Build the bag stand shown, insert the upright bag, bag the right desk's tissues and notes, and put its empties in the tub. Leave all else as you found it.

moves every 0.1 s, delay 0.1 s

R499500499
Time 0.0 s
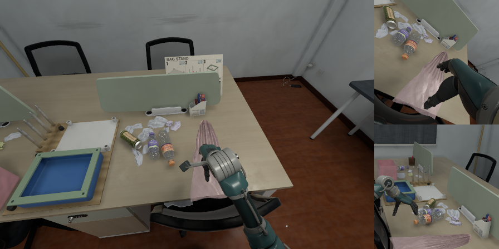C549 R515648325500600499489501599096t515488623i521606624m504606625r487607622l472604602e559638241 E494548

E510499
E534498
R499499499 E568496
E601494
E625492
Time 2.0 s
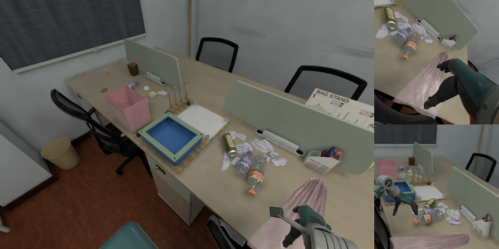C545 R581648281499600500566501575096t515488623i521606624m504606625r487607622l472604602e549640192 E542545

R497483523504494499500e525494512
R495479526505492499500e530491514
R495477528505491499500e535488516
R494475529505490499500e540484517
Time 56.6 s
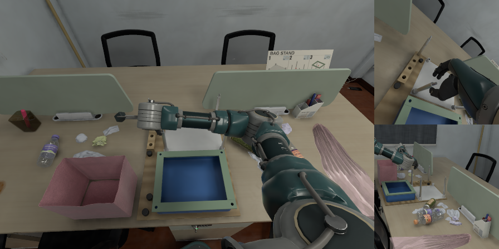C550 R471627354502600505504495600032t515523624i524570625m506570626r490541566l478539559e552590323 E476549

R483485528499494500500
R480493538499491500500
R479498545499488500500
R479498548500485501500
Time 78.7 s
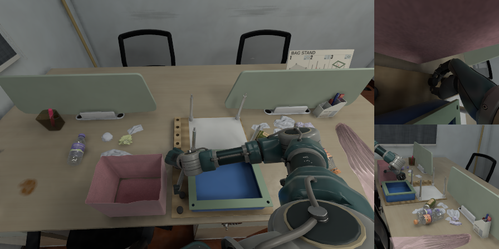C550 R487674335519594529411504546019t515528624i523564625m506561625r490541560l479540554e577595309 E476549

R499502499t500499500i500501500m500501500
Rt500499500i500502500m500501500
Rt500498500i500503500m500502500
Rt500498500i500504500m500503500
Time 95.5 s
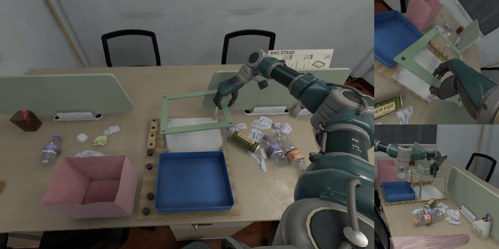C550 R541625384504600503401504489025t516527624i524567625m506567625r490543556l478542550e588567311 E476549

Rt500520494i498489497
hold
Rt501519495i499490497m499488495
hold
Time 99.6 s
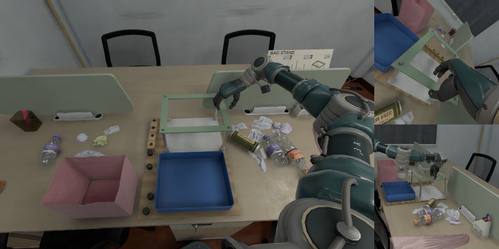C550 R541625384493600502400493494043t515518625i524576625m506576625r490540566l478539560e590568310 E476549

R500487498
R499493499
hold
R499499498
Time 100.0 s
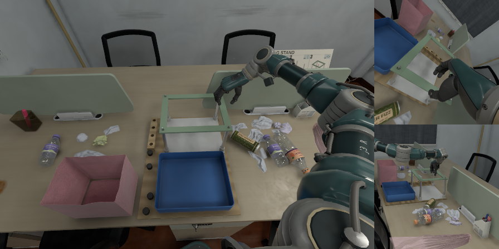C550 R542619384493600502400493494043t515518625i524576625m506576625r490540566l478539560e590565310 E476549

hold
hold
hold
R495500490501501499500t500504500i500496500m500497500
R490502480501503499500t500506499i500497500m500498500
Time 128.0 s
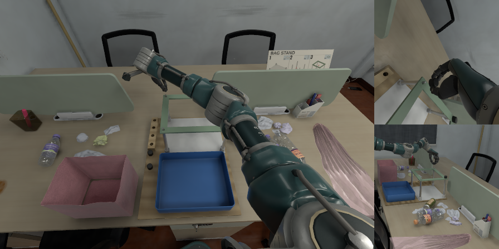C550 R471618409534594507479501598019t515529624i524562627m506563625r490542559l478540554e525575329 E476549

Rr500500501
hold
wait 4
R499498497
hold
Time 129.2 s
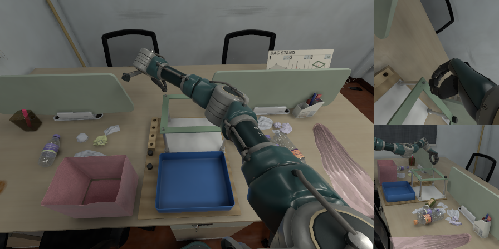C550 R470618409534594508479500598019t515528624i524562626m506563625r490542560l478540554e525576329 E476549

R500500498504500502500e508500500
R502501498507500504500
R502501498509500505500
R502501497508500504500
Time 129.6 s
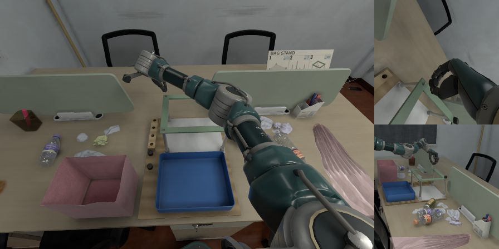C550 R471618409531594512479494598019t515528624i524562626m506563625r490542560l478540554e528576329 E476549

R501500498506500503500
hold
hold
R499499498501500500500
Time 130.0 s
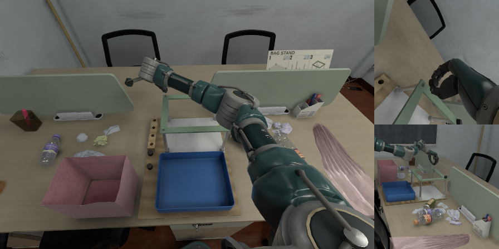C550 R471619409527594520479485597019t515528624i524561626m506563625r490542560l478540554e533579328 E476549

hold
hold
R500499499
hold
hold
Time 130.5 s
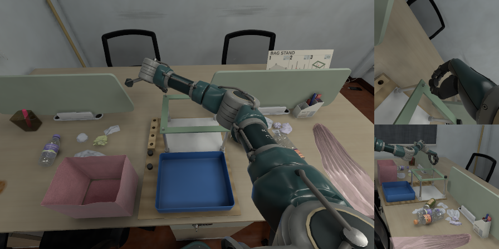C550 R471619409527594521479484597019t515528624i524562626m506563625r490542560l478540554e533579328 E476549

hold
R500504498
R500510498
R500513499
R500512499
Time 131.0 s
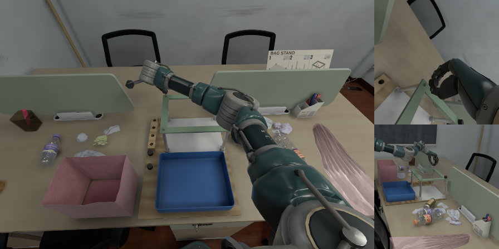C550 R471622409527594521479484597019t515528624i524561626m506563625r490542560l478540554e533581328 E476549

R500509499
R500506498
R499503499
R499504498
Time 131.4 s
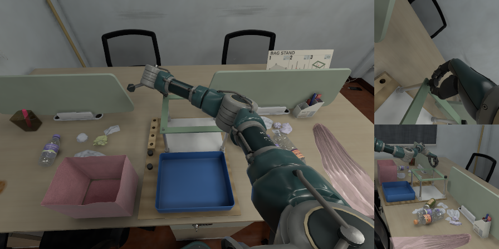C550 R471625409527594521479484597019t515528624i524562626m506563625r490542560l478540554e533582328 E476549

R499504498
R500504498
R500502499
hold
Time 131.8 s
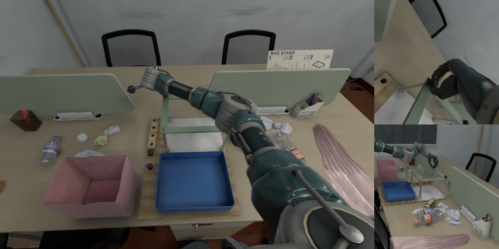C550 R471627409527594521479484597019t515528624i524561626m506563625r490542560l478540554e533583327 E476549

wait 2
Rt500503500i500498500m500499500
Rt499500500i500499500m500499500
Rt500499500i500501500m500501500
Rt500499500i500502500m500502500
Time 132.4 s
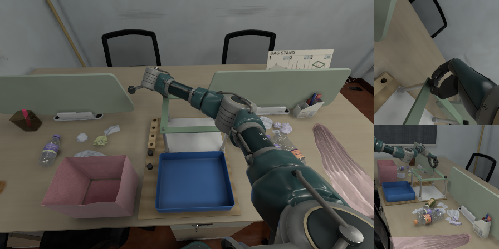C550 R471627409527594521479484597020t514527625i525562627m506564625r490542560l478540554e532583327 E476549

Rt501498500i500503500m500503500
Rt500497500i500503500m500503500
Rt500495500i499508499m500505500r500500502l500500502
Rt500497500r500498503l501499503
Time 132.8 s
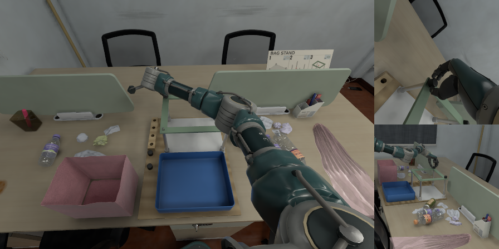C550 R471627409527594521479484597025t515525625i525565627m506566625r490542560l478540554e532583327 E476549

Rt501499500i499505499r500498503l501499504
Rr500499503
R500496498l500500502
R500489498i500499500r500500502l500500501
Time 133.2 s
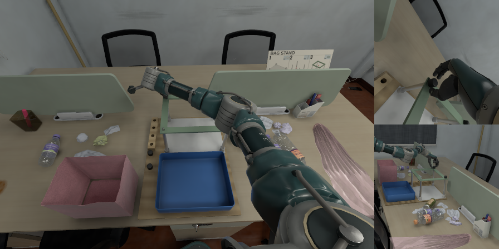C550 R471627409527594521479484597033t515523625i524571626m506570625r490540564l479539559e533583327 E476549

R500485499499500500500t500506500i500494500m500496500
R499486499498500501500
R499490499496500503500t500506500i500494500m500496501
R499494499493499505500t500505500i500494500m500496501
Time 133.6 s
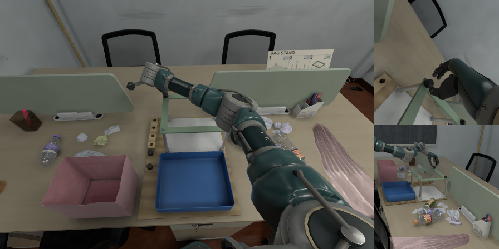C550 R471623409526594520479486597026t515527625i524567626m506568625r490540566l479539559e533581328 E476549

R500497500491499507500t500505500i500494500m500495500
R500499500491499507500t500504500i500494500m500494500
R499499500492499506500t500505500i500494500m500494500
R499499500494499504500t500505500i500494500m500494500
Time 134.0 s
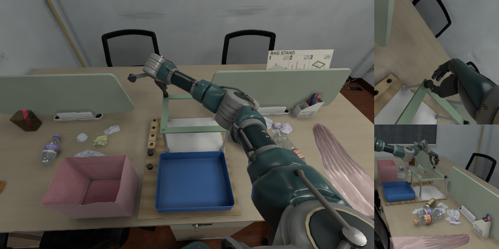C550 R471622409518598509479495598014t515532625i524560626m506562626r490540566l479539559e533580328 E476549

R499498499496500503500t500505500i500494500m500494500
Rt499505500i500494500m500494500
R500502498t499505500m500494500
R500507499t500505499i500497499m500496499
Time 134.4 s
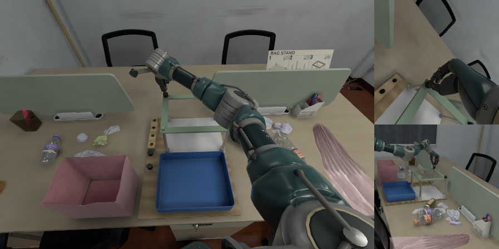C550 R470621409513599503479500598001t515538625i524553626m506555626r490540566l479539559e532579328 E476549

R500511499t501505498i499497498m500496498
R499512498t501508497i499496498m499496498r500501498l500500498
R500512498t501505499i499496499m499497499r500500497
R500515498t501507498i499494499m499497499l501500497
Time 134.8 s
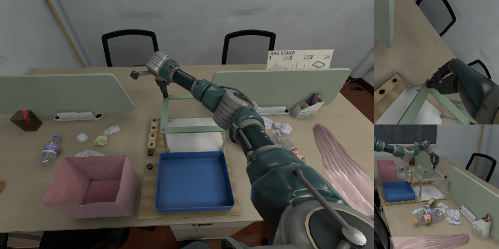C550 R470624410513599503479500598000t515541624i524551625m506551625r490540565l479539559e531580328 E476549

R501516499r500500497
R501516499i499496498m500497498r500500497l500500498
Rt503506498m500496498l500500498
Ri499499499r499501498l500500498
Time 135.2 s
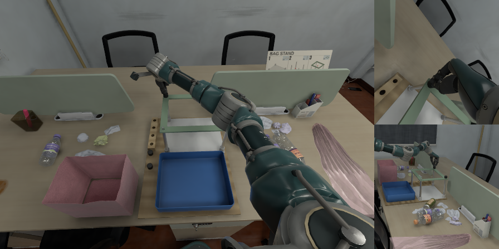C549 R470625411513599504479499598000t513543623i524548625m506551625r491540561l479539556e530581330 E476549

Rr499501498l500501498
R502514498t503507498m500495498r500501498
R502508498r500501498l500501498
R502499498r500501498
R501490498l500501498e505492502
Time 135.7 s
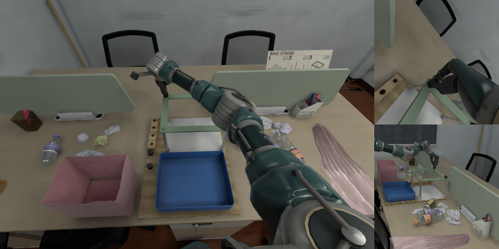C550 R470624411513599503479500598000t513543623i523547625m506551625r490541558l478541553e530580329 E476549

R500481498m500496498r500501498
R500478497t502507498
R500484496r500501500
Rl501500501
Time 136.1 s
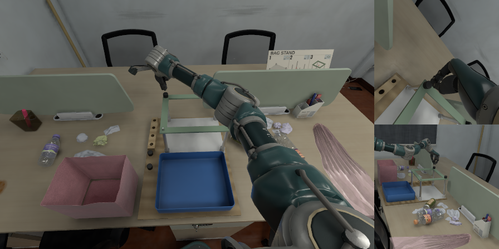C550 R470618409514599503479500598000t513542624i523547625m506551625r490542556l478541551e532577329 E476549

Rt502506498r500500501
R499499499r500499502l501499502
Rt502503499i500502500m500499499r500499502l500499502
Rr500499503l500499503
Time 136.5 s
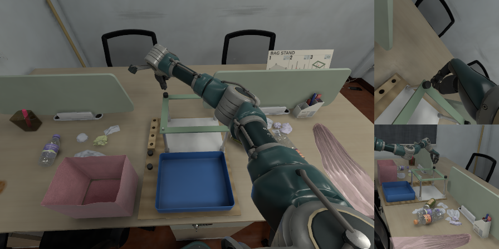C550 R470617409514599503479500598000t513542624i523547624m506550625r490542558l479541553e532577329 E476549

Rt502504499m500498499
R499500497500499500500t502504499i502504501m499498499
R495501490500497500500t501498500i502509502m500504500r500500502l500500502
R491503480500494500500t501488501i503516502m500514501r500499503l501499503
R485507467501490499500t501481500i501521501m500514499r500498504l500499504
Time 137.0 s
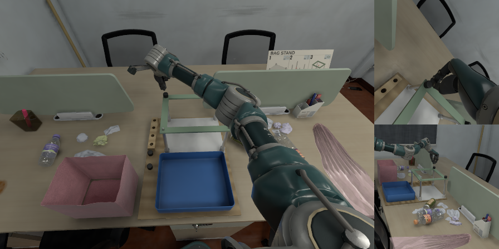C550 R469618407513599503476500597000t514541624i524550626m506553625r490541561l478540556e533577329 E476549

R482511457501486499500t500483500i501518499m500516500
R481515450500484499500i499512499r500500502l500500502
R483519446500484499500t501496500i499505499
R485523444500485499500t501499500r500501501
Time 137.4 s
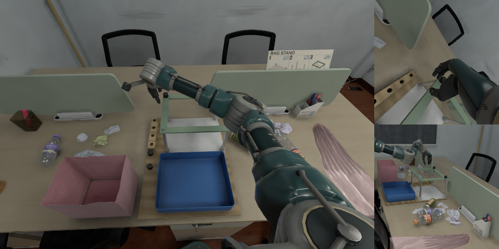C550 R462623390514599507458499591033t514523624i524571626m506571625r490540565l478539559e539583327 E476549

R488524444500486499500e516516492
R490525446500487500500e515514492
R492527446499487500500
R493528446499488499500
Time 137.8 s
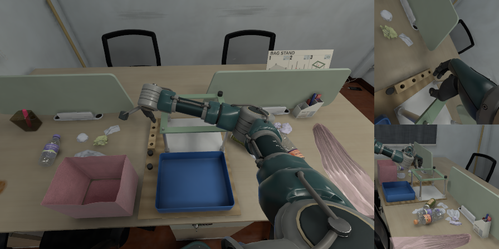C550 R458633369513599510441499581035t515522624i524572625m506571625r490540566l479539560e546590324 E476549

R494528446500488499500
R494529446500488499500
R495530447500488500500
R495532453500490500500e505516490
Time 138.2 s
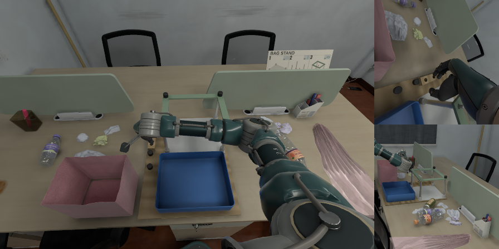C550 R455646345512599513427500568035t515522624i524572625m506571625r490540566l479539560e551599318 E476549

R496534461500491500500
R497534474500494499500
R498531484
R499523493500499500500
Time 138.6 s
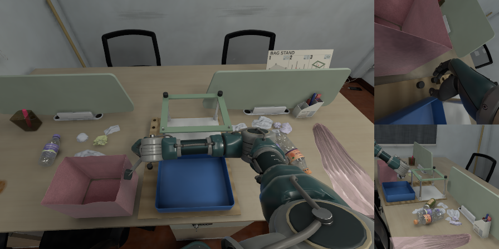C550 R454658334511598514421500562035t515522624i524572625m506571625r490540566l479539560e551604315 E476549

R500515497
R500507499
hold
hold
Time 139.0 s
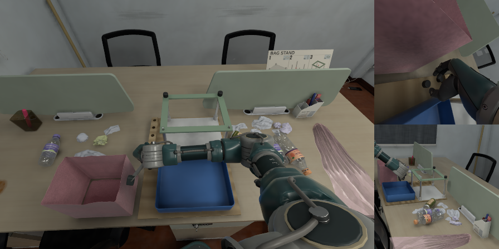C550 R454663333511598514421500561035t515522624i524572625m506571625r490540566l479539560e551607313 E476549

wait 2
R499508500
R499517502
R499522502
R499520501
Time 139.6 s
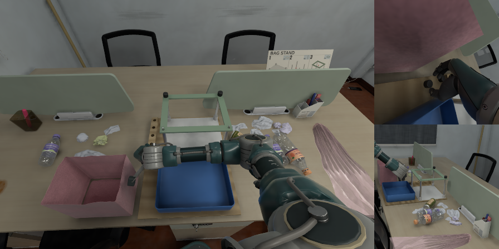C550 R454668334511598514421500561035t515522624i524572625m506571625r490540566l479539560e551608312 E476549

R499517500
R500514499e498502498
R500508499
hold
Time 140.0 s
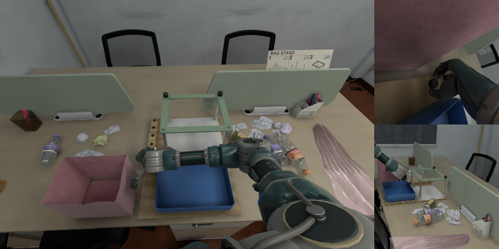C550 R454675334511598514421500561035t515522624i524572625m506571625r490540566l479539560e550610311 E476549

hold
Rt500503500i500498500m500497500
Rt500505500i500495500m500495500
Rm500495500
Rt500504500i500495500m500495500
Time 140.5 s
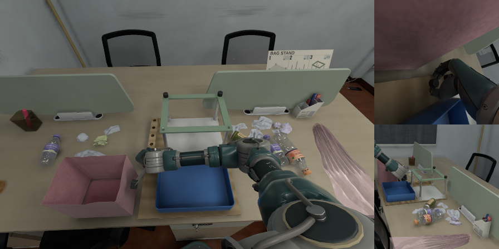C550 R454675334511598514421500561028t515525624i524569625m506568625r490540566l479539560e550610311 E476549

Rt500504500i500495500m500495500
Ri500495500m500495500
Rt500499500i500495500m500499500
Ri500495500
